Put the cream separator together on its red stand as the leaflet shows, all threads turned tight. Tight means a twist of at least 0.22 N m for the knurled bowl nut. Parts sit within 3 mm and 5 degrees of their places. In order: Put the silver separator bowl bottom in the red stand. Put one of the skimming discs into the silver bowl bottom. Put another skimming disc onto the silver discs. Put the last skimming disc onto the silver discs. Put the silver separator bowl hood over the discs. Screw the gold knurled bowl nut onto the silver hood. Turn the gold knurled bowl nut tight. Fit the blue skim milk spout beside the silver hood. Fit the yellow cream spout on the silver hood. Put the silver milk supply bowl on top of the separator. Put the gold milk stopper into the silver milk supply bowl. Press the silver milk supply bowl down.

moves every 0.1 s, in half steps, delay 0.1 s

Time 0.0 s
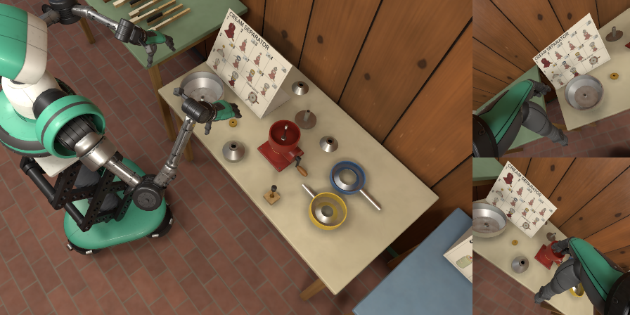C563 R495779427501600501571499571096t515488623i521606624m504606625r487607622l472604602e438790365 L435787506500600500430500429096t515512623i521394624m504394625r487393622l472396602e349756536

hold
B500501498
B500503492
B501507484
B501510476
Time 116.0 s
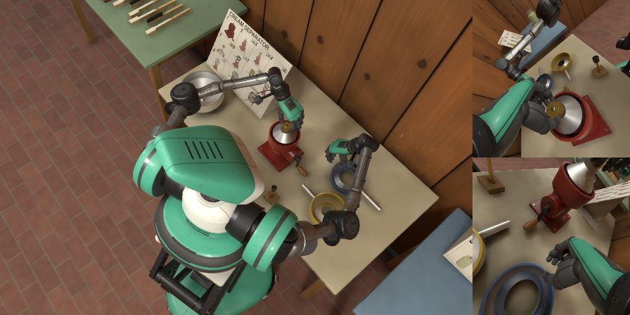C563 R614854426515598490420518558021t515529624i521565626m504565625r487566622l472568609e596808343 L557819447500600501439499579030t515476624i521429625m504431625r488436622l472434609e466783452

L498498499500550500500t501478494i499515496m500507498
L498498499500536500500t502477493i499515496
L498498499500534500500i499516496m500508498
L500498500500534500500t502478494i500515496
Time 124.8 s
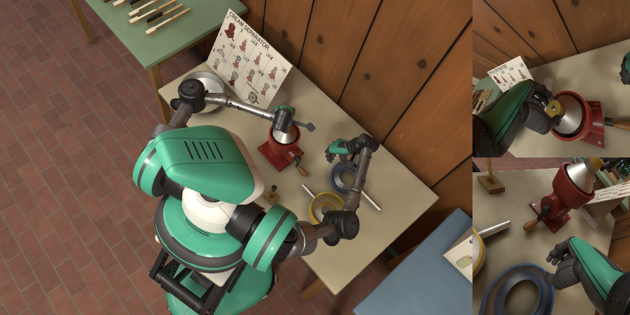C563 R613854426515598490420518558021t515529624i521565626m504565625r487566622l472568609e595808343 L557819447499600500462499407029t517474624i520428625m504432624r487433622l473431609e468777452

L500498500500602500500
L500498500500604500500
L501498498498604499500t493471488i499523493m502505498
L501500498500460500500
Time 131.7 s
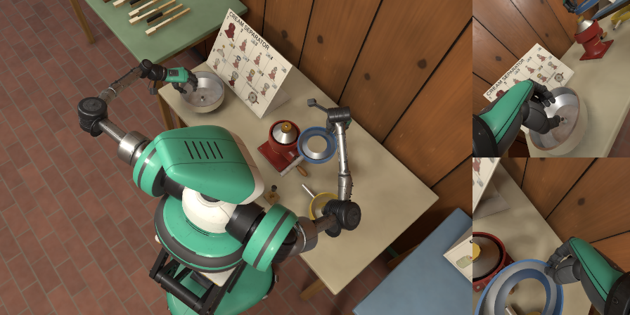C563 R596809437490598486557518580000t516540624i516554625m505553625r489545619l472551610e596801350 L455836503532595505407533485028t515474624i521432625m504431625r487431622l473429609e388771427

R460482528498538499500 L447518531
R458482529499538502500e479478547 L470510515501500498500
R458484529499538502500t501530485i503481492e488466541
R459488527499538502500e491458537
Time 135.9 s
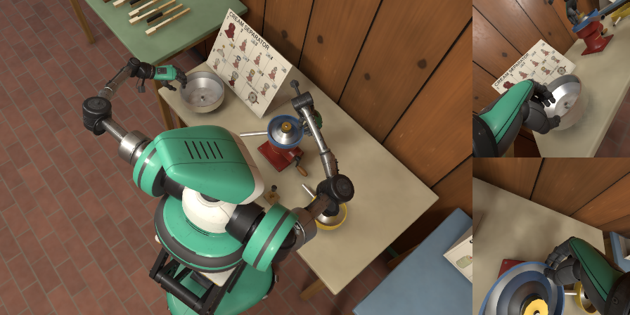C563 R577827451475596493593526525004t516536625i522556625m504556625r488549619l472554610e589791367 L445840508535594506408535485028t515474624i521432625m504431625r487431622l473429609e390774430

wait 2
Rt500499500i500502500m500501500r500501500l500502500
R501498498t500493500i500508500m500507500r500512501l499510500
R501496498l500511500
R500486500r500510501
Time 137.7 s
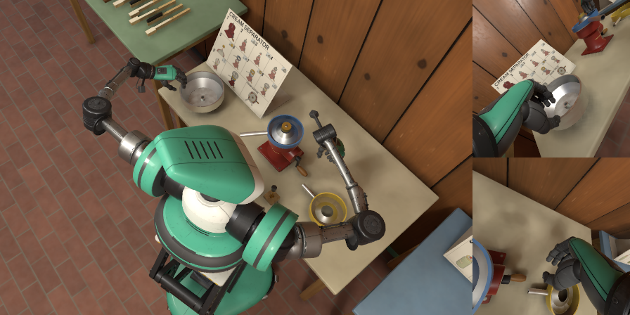C563 R597829418479597493592522532022t515528624i521565625m504565625r488566622l472568610e607785334 L445840508535594506408535485028t515474624i521432625m504431625r487431622l473429609e390774430

R547548416500494497500
R546548417500494497500
R546550417501496498500
R546550417501496498500
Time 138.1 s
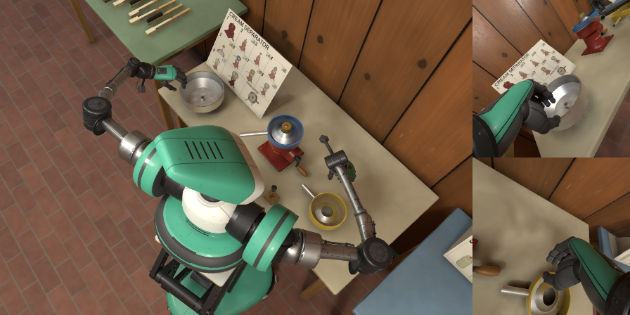C563 R608840400481598492591521536022t515528624i521565625m504565625r488566622l472568610e608785312 L445840508535594506408535485028t515474624i521432625m504431625r487431622l473429609e390774430

R545546419500494497500
R538538432
R527530448501498498500
R516518470501498498500
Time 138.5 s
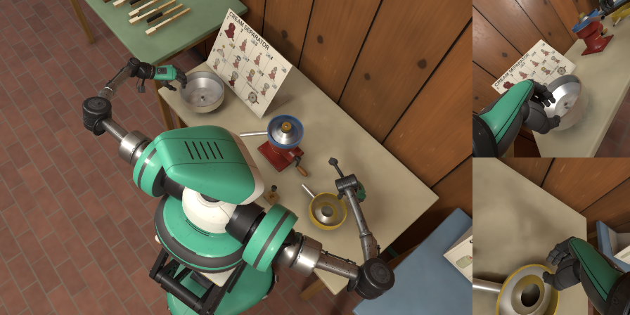C563 R617850384482598492590519539022t515528624i521565625m504565625r488566622l472568610e605780295 L445839508535594506408535485028t515474624i521432625m504431625r487431622l473429609e390774430

hold
hold
hold
hold
hold
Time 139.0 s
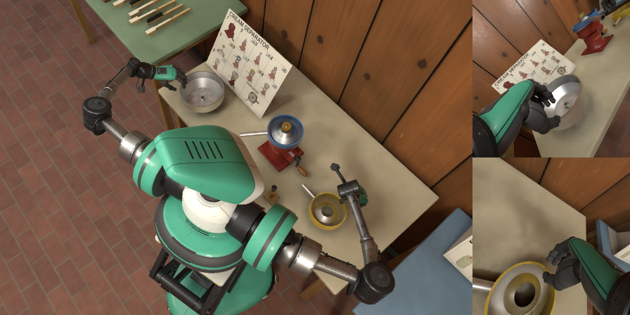C563 R618851382483598492590519540022t515528624i521565625m504565625r488566622l472568610e604779292 L445840508535594506408535485028t515474624i521432625m504431625r487431622l473429609e390774430

R504518498
R505536496
R503546495
R502548497t500502500i500497500m500497500r500497500l500497500
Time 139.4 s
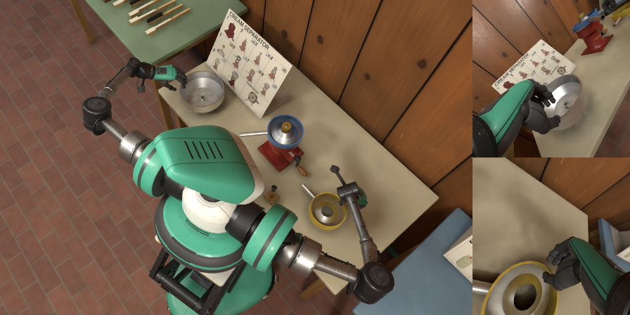C563 R619855381483598492590519540022t515528624i521565625m504565625r488566622l472568610e604780292 L445840508535594506408535485028t515474624i521432625m504431625r487431622l473429609e390774430

R500540500502500501500t500504500i500495500m500495500r500495500l500494500
R500528500i500495500m500495500r500495500l500494500
R500514500t500503501i500495500m500494500r500495500l500494500
Rt500503501i500495500m500494500r500495500l500494500
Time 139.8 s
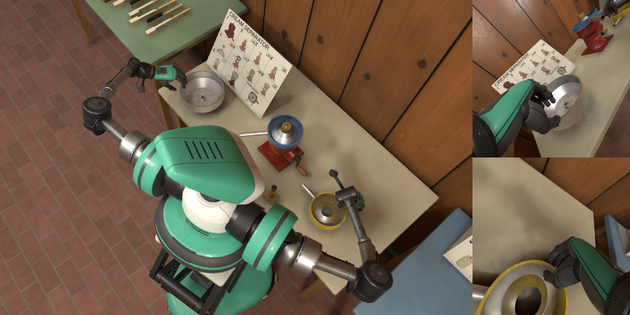C563 R619864381482598493590519540013t515532624i521560625m504560626r488561622l472562610e604782294 L445840508535594506408535485028t515474624i521432625m504431625r487431622l473429609e390774430

Rt500504500i500495500m500494500r500495500l500494500
Rt500506500i500494500m500494500r500495500l500494499
Rt499506500i499494500m500495500r500495500
Rt499505500i499499500r500496500
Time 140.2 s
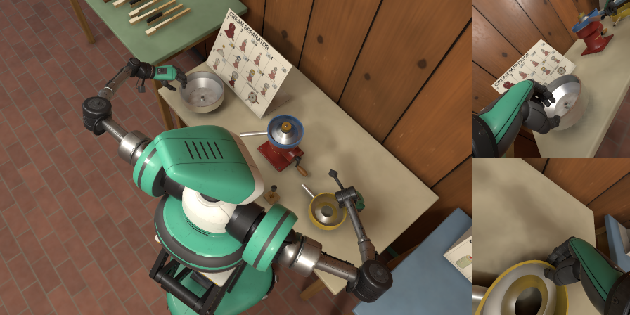C563 R619864381482598493590519540003t516536625i522555626m504554626r488555622l472555609e604782294 L445840508535594506408535485028t515474624i521432625m504431625r487431622l473429609e390774430

Rt500506498i499495498m500498499r500495500l500497500
Rt502519492i499488495m501495497r500495500l500496500
R498498499t504531485i499484492m501492495
R500486500t505535482i499483491m501492495
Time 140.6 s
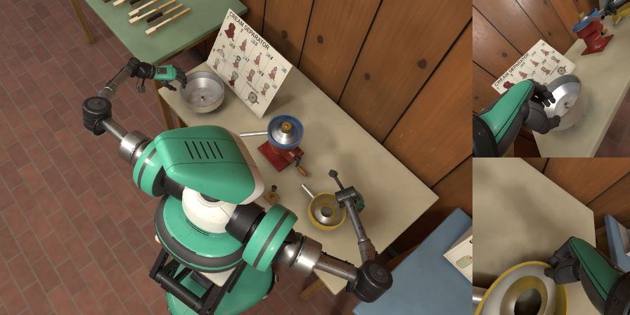C563 R619864381482598493590519540000t515538625i520551626m504550625r488548622l472550609e604782294 L445840508535594506408535485028t515474624i521432625m504431625r487431622l473429609e390774430

R500470500500496500500i499481491m501491496
R495448507500484500500i500480491
R491430513500472500500
R482424522499466502500
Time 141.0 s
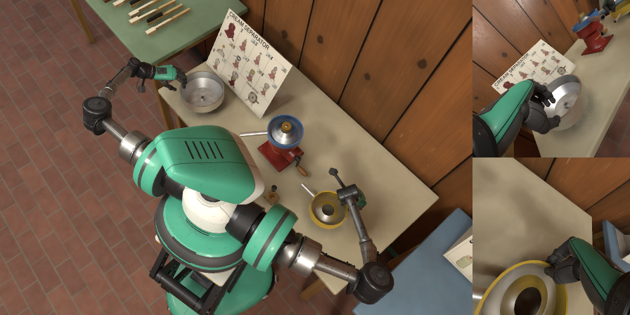C563 R619856382484598491586519547000t516540624i522552626m505551626r488547622l472549609e604780292 L445840508535594506408535485028t515474624i521432625m504431625r487431622l473429609e390774430

R474428530499464502500t504533483m499489494
R464432541500462503500
R459438547502462501500
R455444549500462500500m503492496e513502531
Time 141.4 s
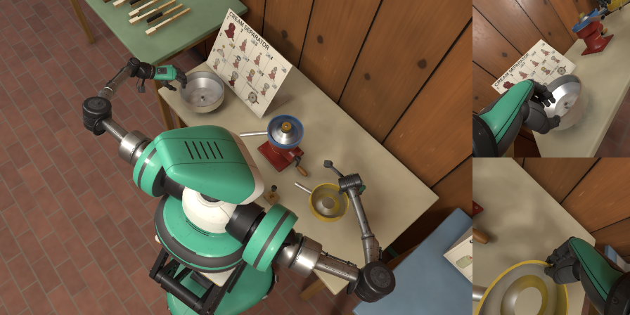C563 R612841389486598487570519569000t516540624i522552626m502550625r488547622l472549609e604778292 L445840508535594506408535485028t515474624i521432625m504431625r487431622l473429609e390774430

R453450553499462502500e514504542
R452454554500464503500e514506549
R449458555500464503500
R448460556499462502500
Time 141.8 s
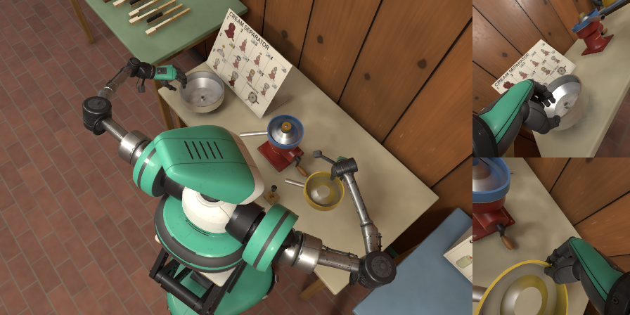C563 R603832399490598484551519584000t516540624i522552626m503550625r488547622l472549609e607779301 L445839508535594506408535485028t515474624i521432625m504431625r487431622l473429609e390774430

R450460558500462500500
R450460558502464501500
R448460556500464503500
R448460556500462503500
